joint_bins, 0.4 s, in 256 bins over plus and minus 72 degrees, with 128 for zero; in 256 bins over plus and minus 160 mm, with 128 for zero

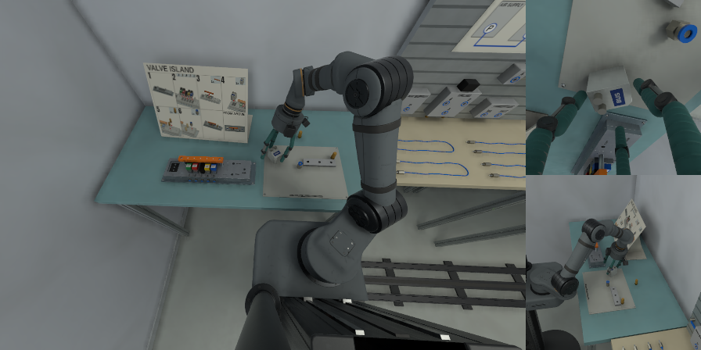R joints 46 -74 31 96 4 69 -159, 448 152 49, -20 27 -94, -44 -88 -16, 82. Torso joints 684. Base. Camera 6 172 646, 49 2 -87, 4 -100 0

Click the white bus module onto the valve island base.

128 128 128 128 128 128 128 114 128 128 128 128
